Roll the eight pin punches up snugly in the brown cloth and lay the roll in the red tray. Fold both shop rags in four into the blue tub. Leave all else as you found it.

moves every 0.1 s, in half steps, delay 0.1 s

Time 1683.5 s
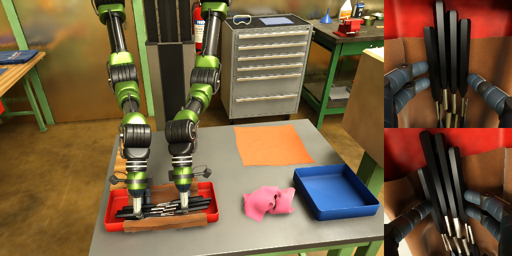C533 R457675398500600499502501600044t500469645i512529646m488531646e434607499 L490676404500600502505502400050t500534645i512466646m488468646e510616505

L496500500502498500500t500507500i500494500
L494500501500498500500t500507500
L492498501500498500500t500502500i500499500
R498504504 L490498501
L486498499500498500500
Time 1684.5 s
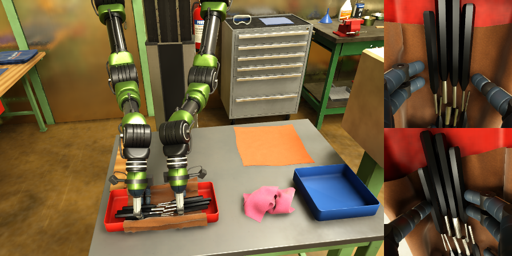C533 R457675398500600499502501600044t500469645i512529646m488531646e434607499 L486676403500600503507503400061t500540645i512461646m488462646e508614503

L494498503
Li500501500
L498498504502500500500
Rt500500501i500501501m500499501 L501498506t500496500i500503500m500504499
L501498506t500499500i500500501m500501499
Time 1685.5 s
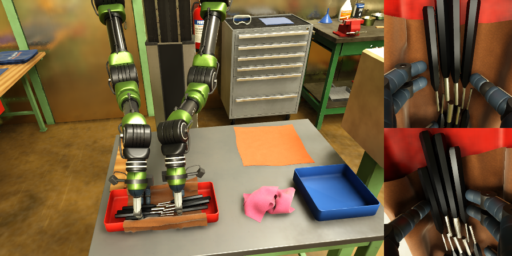C533 R457675398500600499502501600047t500468646i512531647m488532647e434607499 L485676404500600504508504400056t500538645i512464647m488465647e507614503

Rt500502500
Ri500499499m500495499 L500500504
hold
Ri500499500 Lt500497501
Rt500503500
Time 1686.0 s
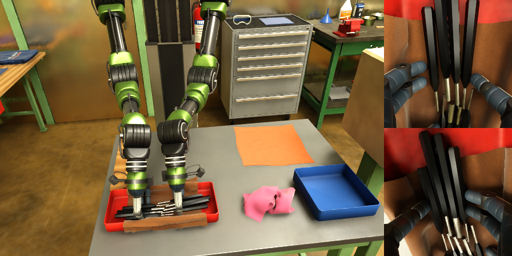C533 R457675398500600499502501600046t500468646i512530646m488531647e434607499 L485676405500600504508504400057t500538645i512464647m488464647e507615504

Rm500495500
Lt500497500
Ri500498500m500494499
Rt500503499 Lt500497499
Rt500504499m500493499
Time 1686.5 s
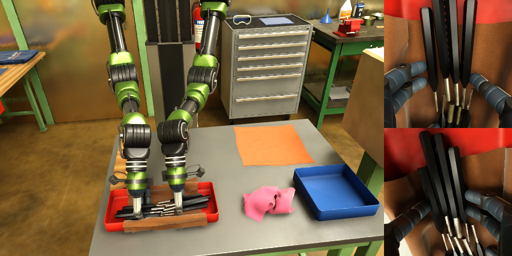C533 R457675398500600499502501600046t500468646i512530646m488531647e434607499 L485676405500600504508504400056t500537646i512464647m488464647e507615504

hold
Ri500498501
hold
Rt500502500i500501501m500495500 Lt500499500i500499500m500499500
Ri500501500
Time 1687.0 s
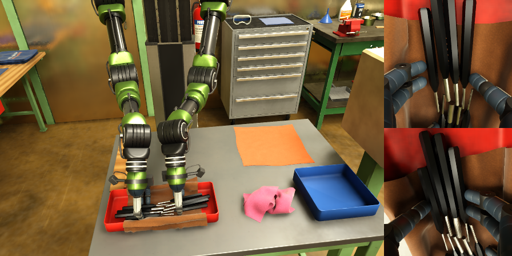C533 R457675398500600499502501600045t500468645i512530647m488531647e434607499 L485676405500600504508504400055t500537645i512464647m488464647e507615504

R500504504500500500500t500501500i500502500m500496500 L504498502t500501500i500498500m500498500
R501502506t500499499i500503499m500497499 L508498501498500500500
Rt500499500i500502499 L512498501
R499500508t500496500i500504500m500500499 L514498501t500501500
R499498508498498500500i500503500m500502500 L514498501t500502500i500499500m500499500
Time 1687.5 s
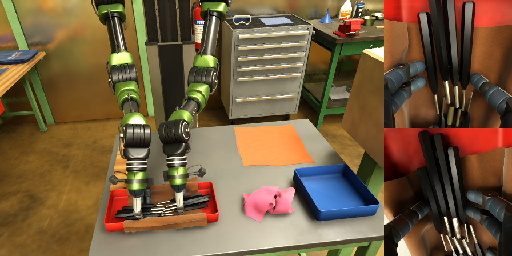C533 R457675399500600499501501600049t500466645i512533647m488531646e434608500 L487676405500600504508504400058t500538646i512462647m488463647e508615504

R499494506t500497500m500503500 L518498500498500500500
R498492504t500498500m500504501 L520498502m500499500
R498486502500500500500 L522498502
R496482502 L524498504t500501500i500499500m500499500
R494480503t500501500m500501500 L524498504
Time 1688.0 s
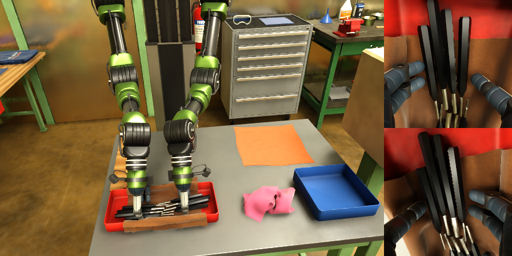C533 R457674399500600499501501600056t500462645i512536647m488535647e433609501 L490676405500600503508503400061t500540645i512461647m488462646e510616505

R492482503 L522498504m500499500
R490484503 L518498502
R490486503t500502500i500498500m500499500 L512498503i500501500
R488490503t500503500i500497500m500497500 L508498501i500502500
R486494503500502500500t500501500i500498500m500498500 L504498502498500500500t500499500i500501500m500501500
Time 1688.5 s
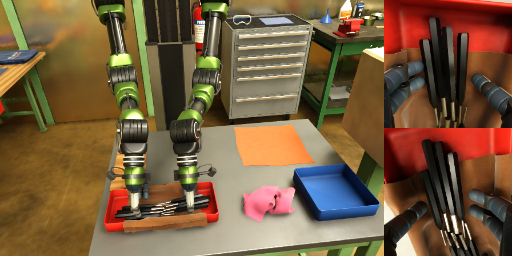C533 R456671399500600499501501600054t500464645i512535647m488535647e432610501 L494676405500600503508503400062t500540645i512460647m488461646e511617506

R482496504t500503500i500498500m500498500 L502498500t500496500i500503500m500503500
R478498506t500502500i500498500m500498500 L502500500t500492499i500505500m500506500
R474498506500502500500 L500500498t500491499i500507500m500507500
R470498507500504500500t500505499i500495499m500495499 L500500498t500495499
R466496507t500501500i500499500m500499500 Lt500504501i500501500m500499500
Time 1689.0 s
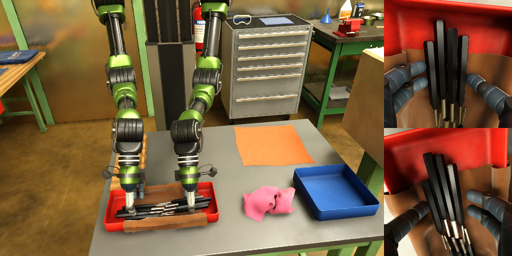C533 R452671400500600499502501600048t500467645i512532647m488532647e431611502 L495676404500600502508502400050t500533645i512464647m488466647e512617506

R464498507t500504500i500497500m500497500 L500500498498500500500t500504501i500501500
R463496509502502500500t500501500i500499500m500499500 Li500502500
R463498509502502500500t500502500i500498500m500498500 Lt500499500i500501500m500501500
R463498509500504500500t500505499i500495499m500495499 L500498500t500496500i500503500m500503500
R465498509500504500500t500504500i500495500m500495500 Lt500492498i500506499m500506499
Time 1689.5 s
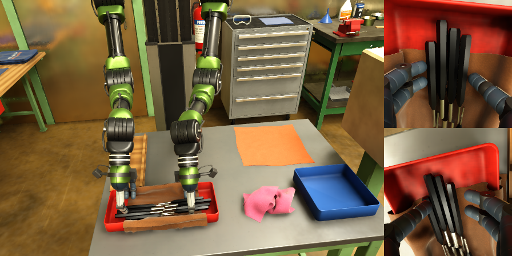C533 R445671401500600499504501600041t500471645i512529646m488529647e428613504 L494676404500600502508502400054t500536646i512464647m488465647e512617506

R467498509t500504500i500496500m500495500 Lt500490498i500508499m500508499
R468498507t500499500i500500501m500500501 Lt500491498i500508499m500508499
R472500506500502500500t500503499i500497499m500497499 Lt500501501i500502500m500501500
R476498506500504500500t500504501i500495500m500495500 Li500502500
R482498506t500503501 Lt500501501i500503500
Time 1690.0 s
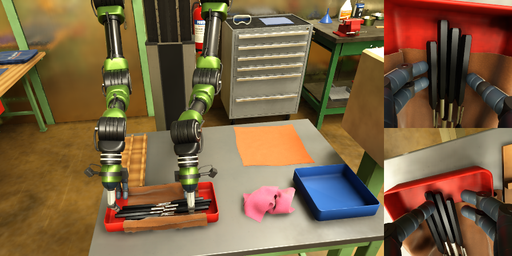C533 R438671402500600500506500600031t500475644i512524646m488523646e425615506 L494676404500600501508501400050t500533645i512466647m488467646e512617506

R486498503t500503501i500496501
R492498503502502500500t500502500i500498500 Lt500499500i500503500
Rm500499500 Li500503500
Rt500501500 Lt500498499
Li500504500
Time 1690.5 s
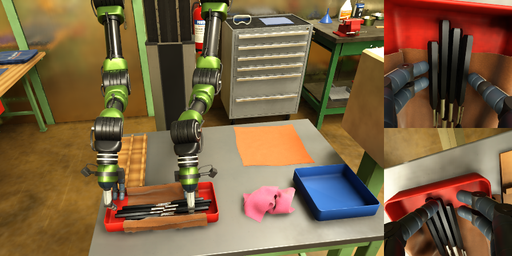C533 R436671402500600500508500600023t500479646i512519646m488519647e424616506 L494676404500600501508501400051t500535646i512467647m488467646e512617506

Lt500498499
Lt500497500
hold
Lm500501500
L500500502i500504499
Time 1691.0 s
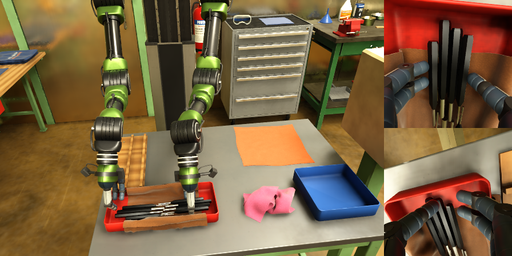C533 R436671402500600500508500600022t500480646i512519646m488519646e424616506 L494676404500600501508501400050t500534646i512467647m488467646e512617506

R500500502 Lm500502500
R500504504
R498508504 Lt500496499i500505499
R498510504
R498510504
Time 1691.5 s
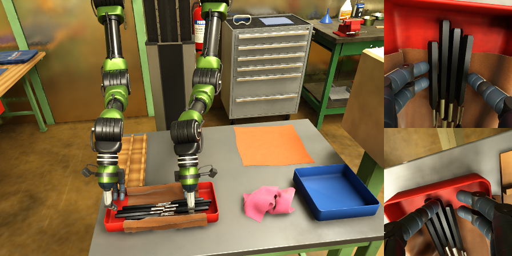C533 R436672403500600501508499600022t500480646i512519646m488519646e424616506 L494676404500600501508501400049t500534645i512467647m488468647e512617506

R500510502
R500508502 Lt500496500
R500506502
R500506502
hold
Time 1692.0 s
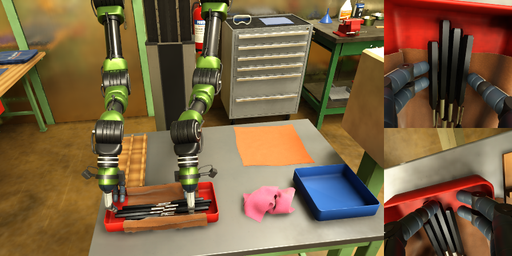C533 R436674403500600500508500600022t500480646i512519646m488519646e424616506 L494676404500600501508501400049t500534646i512467647m488468647e512617506

R500504502502500500500
Lt500495499
Lm500502500
Li500506499
hold
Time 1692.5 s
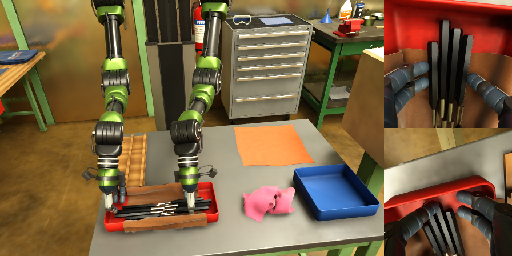C533 R436674403500600501508499600022t500480646i512519646m488519646e424615505 L494676404500600501508501400049t500533645i512467647m488467647e512617506

hold
Rt500501500 Lm500503500
Lt500495500
hold
hold
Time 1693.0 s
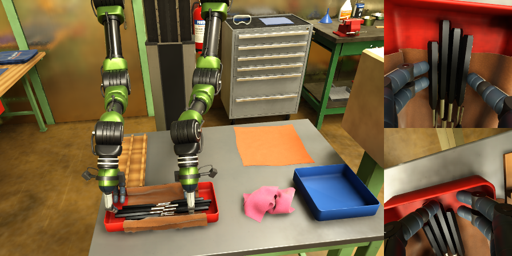C533 R436674403500600501508499600022t500480645i512519646m488519646e424615505 L494676404500600501508501400049t500534646i512467646m488468647e512617505

Ri500499500
R500500502502500500500 Lt500495499
R500502502 Li500507499
R500502502504500500500
R500504504
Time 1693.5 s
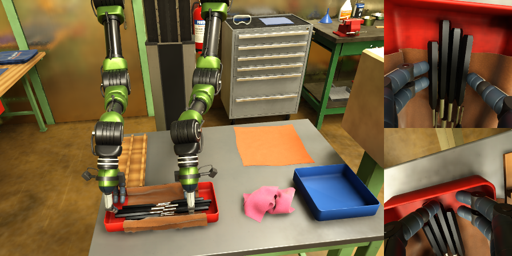C533 R436675403501600502508498600021t500481645i512518646m488519646e424615505 L494676404500600501508501400049t500533646i512467646m488468647e512617505

R502502504504500500500 Lm500503500
hold
hold
R500502502
Rt500499500
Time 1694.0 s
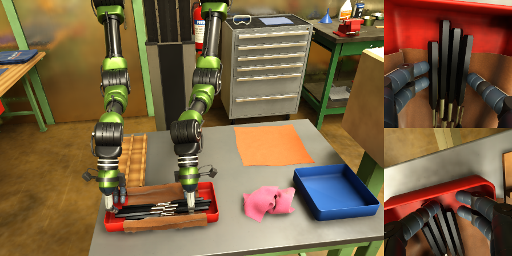C533 R436675403501600504508496600021t500481645i512518646m488519646e424614504 L494676404500600501508501400049t500533646i512468647m488468647e512617505

Li500507500
Lt500494499
Li500508499m500503499
hold
hold
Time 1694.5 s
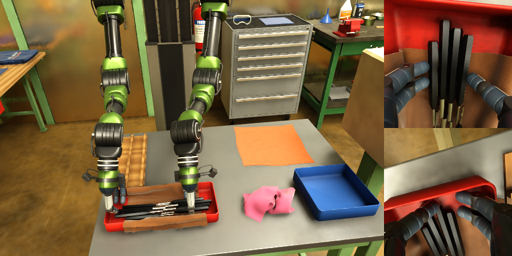C533 R436675403501600504508496600021t500480645i512518646m488519646e424614504 L494676404500600502508502400048t500533646i512468647m488468647e512617505

R500494504498500500500
R500490504496500500500
R498486504494500501500t500503499i500498499m500497499
R498486504492500501500t500507497i500495498m500494498
R502490504t500510497i500492498m500492498
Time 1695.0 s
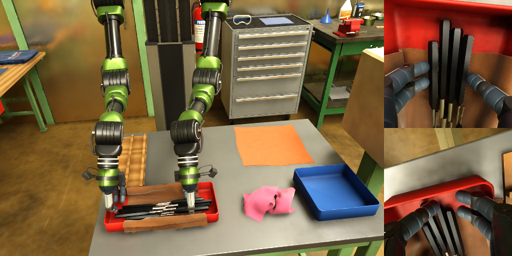C533 R436674403501600502508498600019t500481645i512517646m488518646e424615505 L494676404500600502508502400048t500533646i512468647m488468646e512617505

R506492503498500500500t500497501i500502501m500502501
R510496503502500500500
R512498503
R512498503504500500500 Li500508498
R510498503
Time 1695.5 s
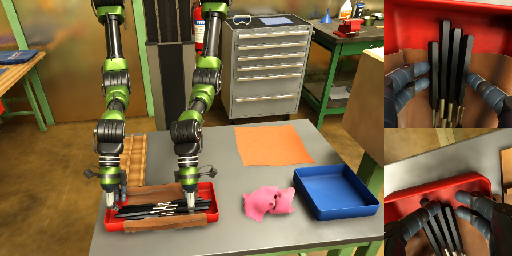C533 R438673403500600501508499600020t500481645i512518646m488518646e424616506 L494676404500600502508502400048t500533646i512468647m488468646e512617505

R508498503 Lt500494498
R504500504502500500500
R502502504 Lm500503500
R500504502504500500500 Lt500494499
R500504502
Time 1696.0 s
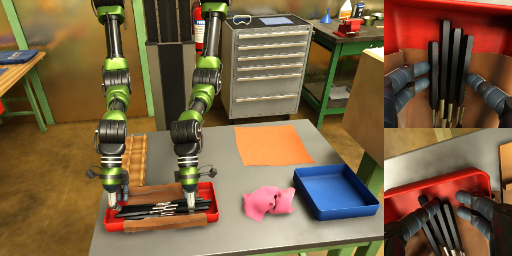C533 R439673404501600503508497600021t500480645i512518646m488518647e425615505 L494676404500600502508502400048t500533645i512468646m488468647e512617505

R500506502504500500500
hold
R498504502 Lt500494500
R498504504502500500500
Rt500500501 Lt500493500
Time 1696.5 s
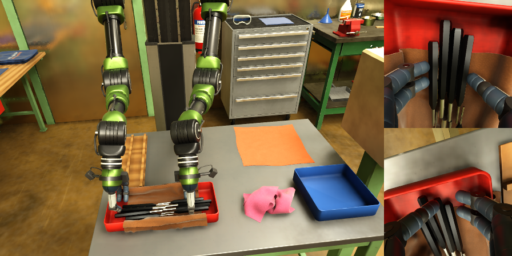C533 R439674403501600505508495600021t500480645i512518646m488518647e425614504 L494676404500600502508502400048t500534645i512468646m488468647e512617505

hold
R499504506
R501504506
R501504508
R503504508t500501500
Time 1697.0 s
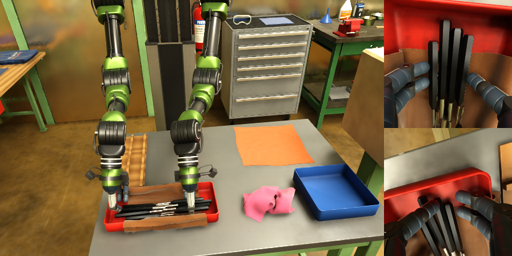C533 R439674403501600505508495600021t500480646i512518646m488518647e425614504 L494676404500600501508501400048t500533646i512468646m488468647e512617505

R507504507
R508504505
R508504505
R508504505 Lt500493499i500507499
hold
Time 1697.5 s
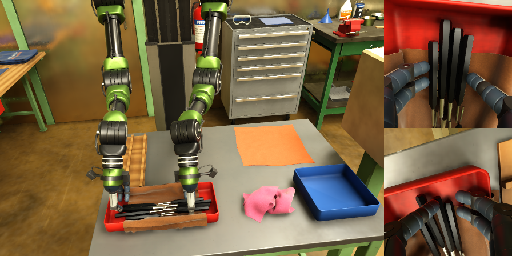C533 R440674404501600505508495600021t500480646i512518646m488518647e425614504 L494676404500600501508501400048t500533646i512468646m488468647e512617505

Lm500504499
hold
R502502504 Lt500493498
hold
hold
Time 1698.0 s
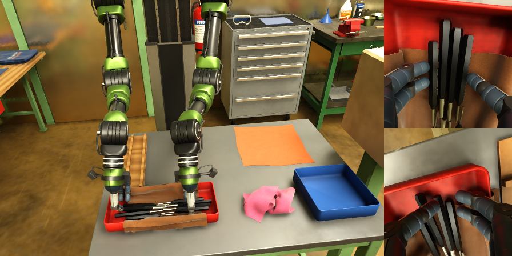C533 R440674404501600505508495600021t500480646i512518646m488518647e426614504 L495676404500600501508501400048t500533645i512468646m488468646e512617505

hold
hold
R502502504
R504502504 Lt500494499
R506502503
R508500503502500500500
